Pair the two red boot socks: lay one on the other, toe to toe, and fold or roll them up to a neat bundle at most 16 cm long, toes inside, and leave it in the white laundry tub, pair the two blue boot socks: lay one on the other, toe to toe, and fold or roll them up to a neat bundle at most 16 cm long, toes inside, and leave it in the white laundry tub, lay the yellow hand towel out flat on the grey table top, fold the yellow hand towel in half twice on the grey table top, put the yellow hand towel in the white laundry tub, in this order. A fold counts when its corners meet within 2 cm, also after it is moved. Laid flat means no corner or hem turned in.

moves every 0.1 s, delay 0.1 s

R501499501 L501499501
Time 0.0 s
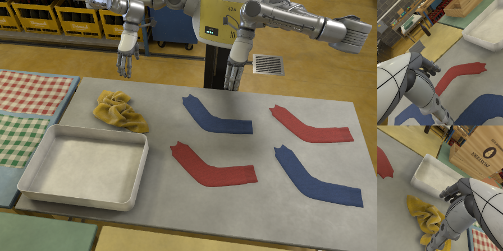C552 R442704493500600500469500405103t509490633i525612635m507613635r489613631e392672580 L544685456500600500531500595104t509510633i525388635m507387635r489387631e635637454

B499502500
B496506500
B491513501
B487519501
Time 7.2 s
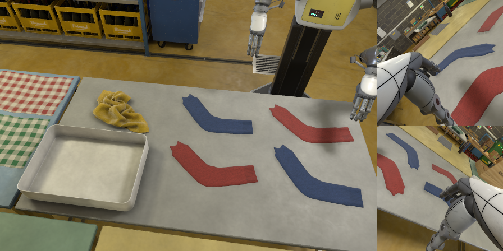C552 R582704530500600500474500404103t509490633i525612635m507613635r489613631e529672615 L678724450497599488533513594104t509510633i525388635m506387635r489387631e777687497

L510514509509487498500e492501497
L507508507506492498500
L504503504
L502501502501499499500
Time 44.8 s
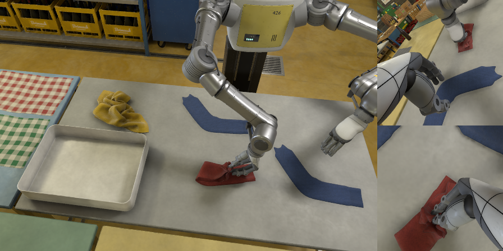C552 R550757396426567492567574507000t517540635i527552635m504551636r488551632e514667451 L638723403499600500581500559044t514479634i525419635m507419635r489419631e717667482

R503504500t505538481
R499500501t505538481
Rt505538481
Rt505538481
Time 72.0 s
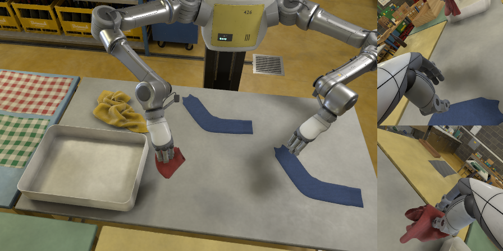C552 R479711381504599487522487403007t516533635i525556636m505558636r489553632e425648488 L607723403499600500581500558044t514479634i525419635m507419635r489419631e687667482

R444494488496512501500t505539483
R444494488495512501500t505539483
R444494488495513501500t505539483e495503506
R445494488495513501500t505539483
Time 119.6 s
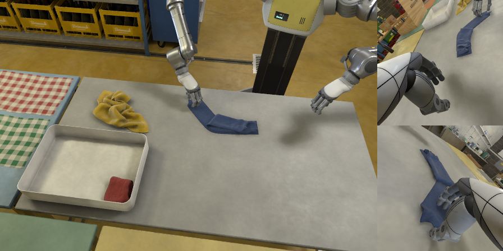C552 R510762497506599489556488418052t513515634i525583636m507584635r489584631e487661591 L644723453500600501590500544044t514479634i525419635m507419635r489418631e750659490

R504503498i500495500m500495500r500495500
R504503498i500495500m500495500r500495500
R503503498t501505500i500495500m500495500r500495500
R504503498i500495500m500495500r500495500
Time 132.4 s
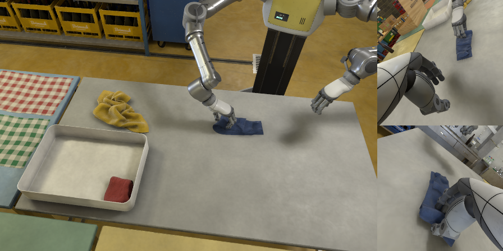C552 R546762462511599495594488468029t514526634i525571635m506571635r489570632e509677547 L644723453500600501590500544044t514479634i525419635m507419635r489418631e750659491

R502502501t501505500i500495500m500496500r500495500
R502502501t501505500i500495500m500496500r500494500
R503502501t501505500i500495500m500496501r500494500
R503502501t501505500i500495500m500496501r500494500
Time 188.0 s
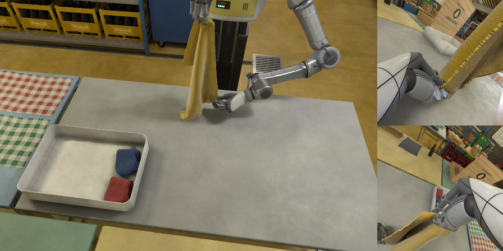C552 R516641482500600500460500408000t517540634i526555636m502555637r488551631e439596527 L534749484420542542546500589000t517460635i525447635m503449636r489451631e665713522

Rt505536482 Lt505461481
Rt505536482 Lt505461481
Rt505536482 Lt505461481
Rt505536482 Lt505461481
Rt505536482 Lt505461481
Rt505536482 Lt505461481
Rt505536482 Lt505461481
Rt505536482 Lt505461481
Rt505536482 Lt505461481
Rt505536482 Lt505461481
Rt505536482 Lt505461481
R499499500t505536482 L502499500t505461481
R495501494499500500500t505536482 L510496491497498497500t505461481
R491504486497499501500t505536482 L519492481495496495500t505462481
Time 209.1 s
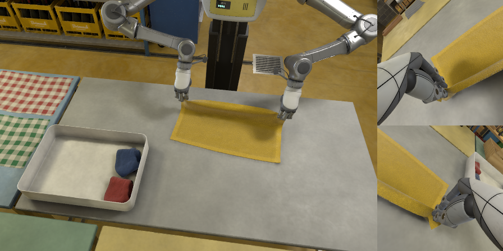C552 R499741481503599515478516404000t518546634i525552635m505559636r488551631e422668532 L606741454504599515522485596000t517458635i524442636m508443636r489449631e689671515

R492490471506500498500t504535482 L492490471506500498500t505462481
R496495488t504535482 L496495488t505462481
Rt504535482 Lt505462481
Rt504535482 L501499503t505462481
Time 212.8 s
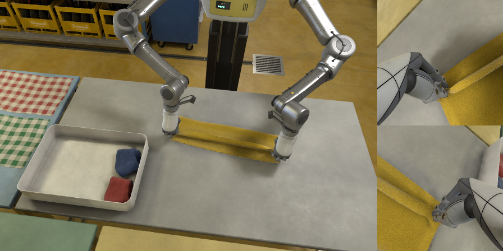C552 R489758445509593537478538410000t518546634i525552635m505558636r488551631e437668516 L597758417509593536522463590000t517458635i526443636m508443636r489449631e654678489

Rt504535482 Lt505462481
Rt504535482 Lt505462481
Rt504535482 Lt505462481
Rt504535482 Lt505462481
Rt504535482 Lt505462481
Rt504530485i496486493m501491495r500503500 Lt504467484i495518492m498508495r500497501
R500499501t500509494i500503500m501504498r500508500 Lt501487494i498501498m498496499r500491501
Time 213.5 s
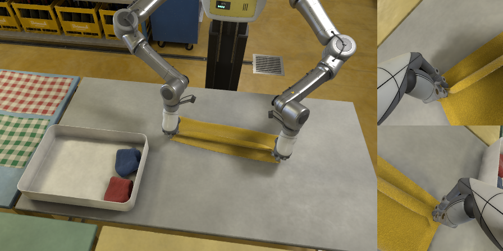C552 R489758445509593537478538410000t518546634i525552635m505558636r488551631e437668516 L597757417509593536522463590000t517458635i526443636m508443636r489449631e654678489

Rt497484500i501519501m501516500r500528502 Lt497513499i500484500m499480501r500475501
Rt496474501i500523501m500519500r500529501 Lt496523500i499482500m500478500r500474500
Rt495473501i499521499m500516500r500518499 Lt496526500i498480499m500483499
Rt498487500i498514499 Lt498513499i498489499m500493499
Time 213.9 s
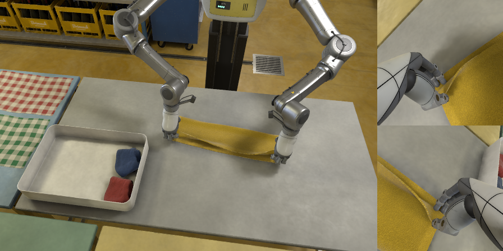C552 R489758445509593537478538410029t515528634i527572636m506576635r488579633e437668516 L598757417509593536522463590032t515473635i526427636m507423636r489423632e654678489

Ri498506500 Lt500503500i499495500
Lt500499500
hold
Lt500499500
R500493500 L499491500
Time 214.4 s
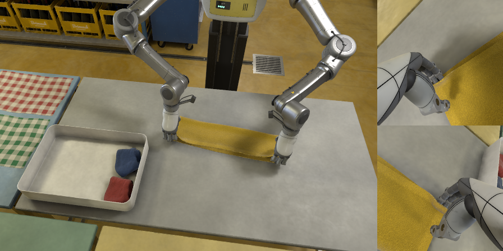C552 R489758445509593537478538410044t514520634i524581636m506581635r488581631e437668516 L598757417509593536522463590045t514480634i524419636m507419635r489419632e654678489

R499484498 L498477497500502500500e497487494
R492473500498497500500 L499470498498511502500e504482496
R480466506496492499500 L500473503497523505500
R469466515494487499500 L502479508496532508500
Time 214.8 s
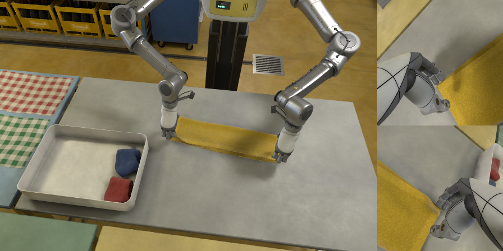C552 R486750445508593535481536409044t514520634i524581636m506581635r488581631e436664517 L597749416511594534533465588044t514479634i524419636m507419635r489419632e656673488

R461472524491483499500 L502486511495536509500
R456477529490480498500 L503492512495537509500
R453479530490479498500e464477549 L502494512495537509500
R453480529490479498500e470474548 L503494512495536509500
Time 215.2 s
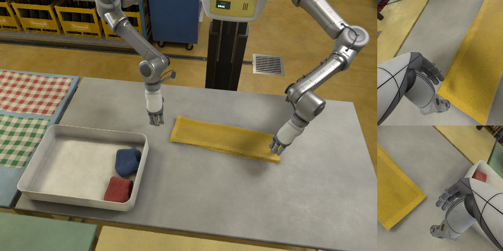C552 R469738454502597523506523403044t514520634i524581636m506581635r488581631e419655533 L598744420514597520576477560044t514479634i524419636m507419635r489419632e664670491

R454480529491480498500 L504495512495536509500
R454480530491480498500 L505494511496536509500
R454480530490479498500 L505494512496537509500
R458482526491482498500 L504494511496534509500
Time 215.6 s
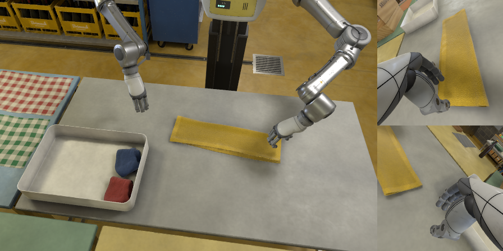C552 R447729466499600507540507409044t514520634i524581636m506581635r488581631e406639560 L600741424507600505599493507044t514479634i524419636m507419635r489419632e666670493

R469486519494487499500 L503496510497529507500
R482492512497492499500 L502498507498521505500
R493496505
R499498501500499500500 L501500501
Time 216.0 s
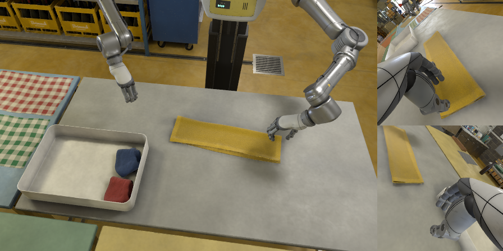C552 R438725472500600500552500414044t514520634i524581636m506581635r488581631e404634568 L600740426500600499597500477044t514479634i524419636m507419635r489419632e664672493

R501499501
L501499502500500500500
L502504502500500501500
L503514501501500504500
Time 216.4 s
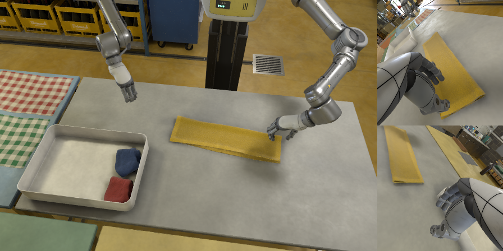C552 R438725472500600500552500415044t514520634i524581636m506581635r488581631e404633568 L600741426499600500597501477044t514479634i524419636m507419635r489419632e664673493

L505527501502501507500
L507537502502501509500e487523500
L506538502502500508500
L504532502
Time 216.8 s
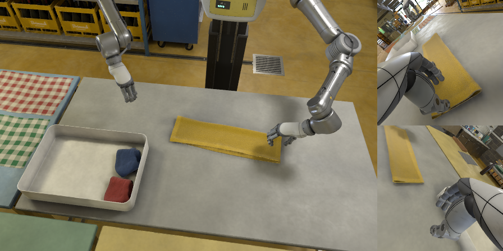C552 R438725471500600500552500415044t514520634i524581636m506581635r488581631e404634568 L602755427488599503596513476044t514479634i524419636m507419635r489419632e660681493

L502523502500500502500
L501516502
L501509501
hold
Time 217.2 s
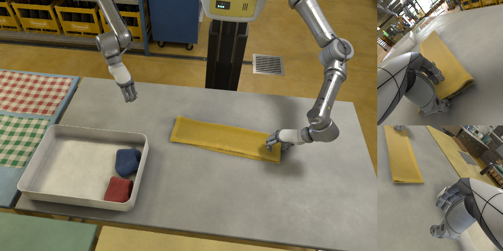C552 R438725472500600500552500415044t514520634i524581636m506581635r488581631e404634568 L602762427486599503596514476044t514479634i524419636m507419635r489419632e657685493

hold
hold
L499503501t500498500i500504500m500503500r500504500
L497502502t501496500i500506500m500505500r500506500
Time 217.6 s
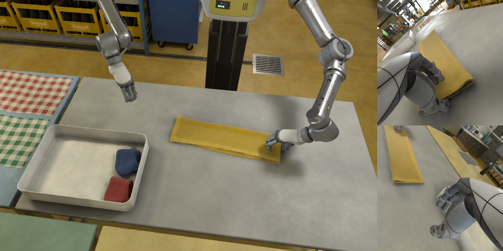C552 R438725472500600500552500415044t514520634i524581636m506581635r488581631e404634568 L602762427487599503596514476043t514478634i524419636m507419635r489419632e656685493

L496502502i500506500r500506500
L496502502i500506499m500505500r500506500
L496502503t501497500i500506499m500505500r500506500
L496502503t501496500i500506500m500505500r500506500
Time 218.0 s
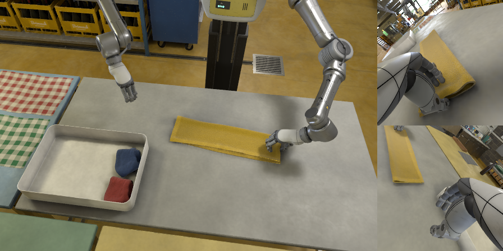C552 R438725472500600500552500415044t514520634i524581636m506581635r488581631e404634568 L601762427487599503596514476034t514476634i525427635m507426635r489429632e656686493

L497502503m500505500r500506500
L497502503t501496500i500505500m500505500r500506500
L497502503t501496500i500506500m500505500r500506500
L497502503t501496500i500505500m500505500r500506500
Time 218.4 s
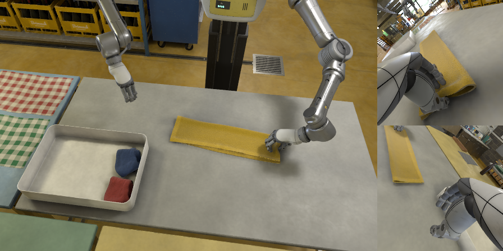C552 R438725472500600500552500415044t514520634i524581636m506581635r488581631e404634568 L599762427487599503596514476024t515473634i525433636m507432635r489436632e656686493

L497502502t501496500i500505500m500505500r500506499
L497502502t501496500i500506499m500505500r500506499
L498502503t501495500i500505500m500505500r500506500
L498502503t501495500i500505500m500504500r500505500
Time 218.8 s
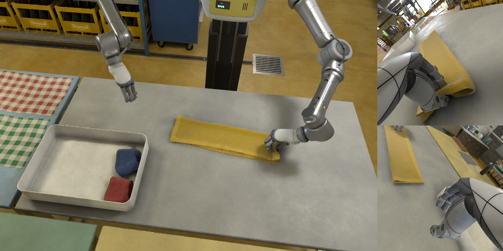C552 R438725472500600500552500415044t514520634i524581636m506581635r488581631e404634568 L598762428486599503596514476015t515470634i525439635m507438635r489443631e656686493

L498502502t501495500i500505500m500504500r500505500
L498502502t501494500i500506500m500505500
Lt500498500i500506499m500505500
Li500506499m500505500
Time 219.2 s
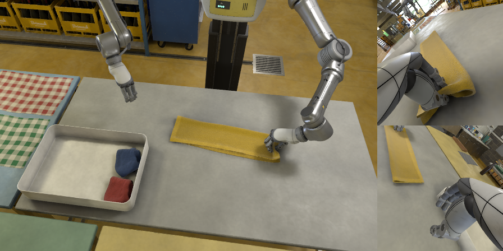C552 R438725472500600500552500415044t514520634i524581636m506581635r488581631e404634568 L597762428486599503596514476010t515470635i525444636m507443636r489448632e656686493

L500503502i500502499m500506499
Lt502487497i499505498m499503498
Lt503472492i497511495m499506496
Lt505460485i495517492m499509495
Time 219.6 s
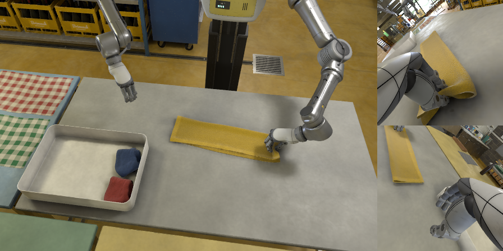C552 R438725472500600500552500415044t514520634i524581636m506581635r488581631e404634568 L596762428486599503596514476009t515471635i525448635m507445635r489448632e656686493

Lt505458483i495518491m499511495
Lt505459483
Lt505460483m499512494
Lt505460483i495521490m499512494
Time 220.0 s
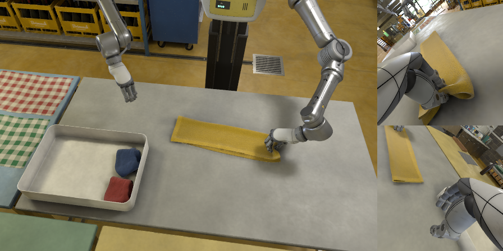C552 R438725472500600500552500415044t514520634i524581636m506581635r488581631e404634568 L596762428486599503596514476005t516467635i524447635m507445636r489448632e656686493

Lt505460483
Lt505460483m497513494
Lt505459483i495521490
L498494502500500497500t505459483
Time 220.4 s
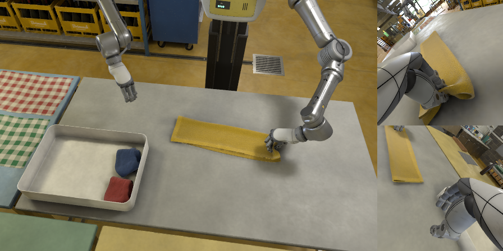C552 R438725472500600500552500415044t514520634i524581636m506581635r488581631e404634568 L596762428486599503596514476005t516467635i524447635m510445636r489448632e656686493

L494480504499500493500t505459482e507483496
L488465505497500490500t505459482m496513494
L481453507497500488500t505459482
L474449509497500489500t505458482
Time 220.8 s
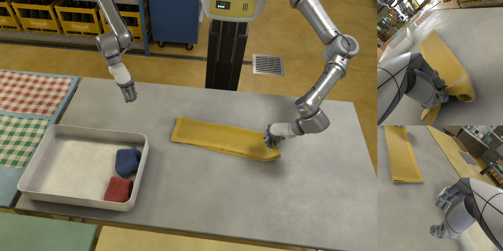C552 R438725471500600500552500415044t514520634i524581636m506581635r488581631e404634568 L592749429499600500597501476004t516467635i525447635m507447636r489448632e660677492

L469451509498500491500t506458482m498512493
L466455509498500492500t506458482e487473485
L463459510499500493500t506458481m499512493e481476484
L458464512498500493500t506458481e475479483
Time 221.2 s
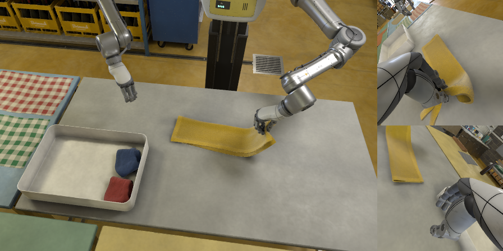C552 R438725472500600500552500415044t514520634i524581636m506581635r488581631e404634568 L580732432511599497596489476004t516467636i525448635m506447636r489448632e658668488

L453471514498500493500t506458481
L450479514498500493500t506457481
L448484514498500493500t506457481
L453488513499500494500t506457481
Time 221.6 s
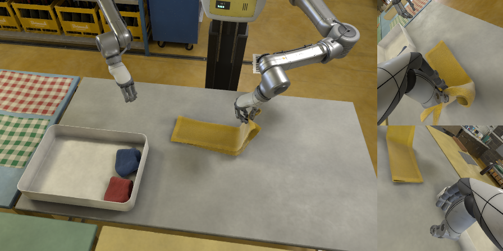C552 R438725472500600500552500415044t514520634i524581636m506581635r488581631e404634568 L557720438523597494594476477003t515467636i524448635m503448635r489450631e642659479

L463490511499500495500t506457481
L478494508499500497500t506457481
L492497504499500499500t506457481
Lt506457481
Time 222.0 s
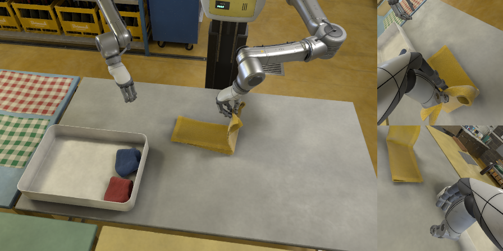C552 R438725472500600500552500415044t514520634i524581636m506581635r488581631e404634568 L546717441528596493593471477003t515468636i524448635m503448635r489450631e632658476

Lt506457481
Lt506457481
Lt506457481
Lt506457481
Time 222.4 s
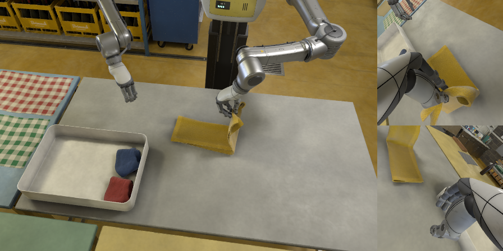C552 R438725471500600500552500415044t514520634i524581636m506581635r488581631e404634568 L546718440528596493593471477003t515468636i524448635m503448635r489450631e632658476

Lt506457481
Lt506457481
Lt506457481
Lt506457481
Lt506457481
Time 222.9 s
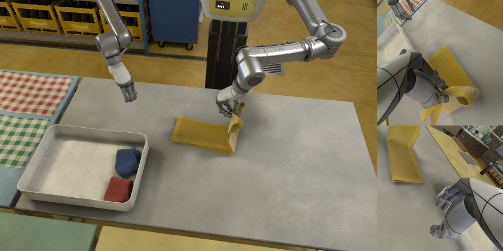C552 R438725472500600500552500415044t514520634i524581636m506581635r488581631e404634568 L546718440528596493593471477003t515468636i524448635m503448635r489450631e632658476

Lt506457481
L500499501t506457481
L492501503499500498500t506457481
L480503507499500497500t506457481e475499496
L466506511499500495500t506457481e463498496
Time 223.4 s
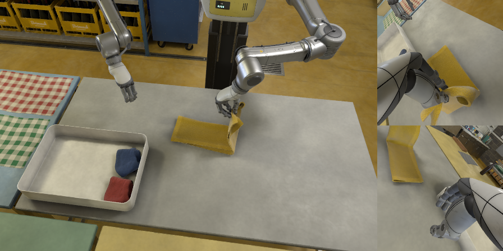C552 R438725472500600500552500415044t514520634i524581636m506581635r488581631e404634568 L545718441529596493593471477003t515468636i524448635m503449635r489450631e630658476

L455509514498500494500t506457481e451500497
L450512515498500494500t506457481e442502499
L451512515498500494500t506457481
L458516513498500495500t506457481
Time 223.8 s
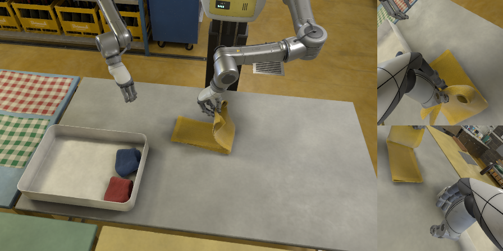C552 R437725472500600500552500415044t514520634i524581636m506581635r488581631e404634568 L524723446537592492590462478003t515468636i524448635m503449635r489450631e605658475

L466521511498500496500t506457481
L473524509498500498500t506457481
L478526508498500499500t506457481
L482527506499500499500t506457481
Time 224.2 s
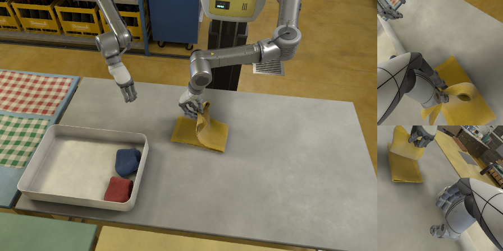C552 R438725471500600500552500415044t514520634i524581636m506581635r488581631e404634568 L511731450543590490587456478003t515468636i524448635m503449635r489450631e592661478

L484527506499500499500t506457481
L484528506t506457481
L483527506499501499500t506457481
L483526506t506457481
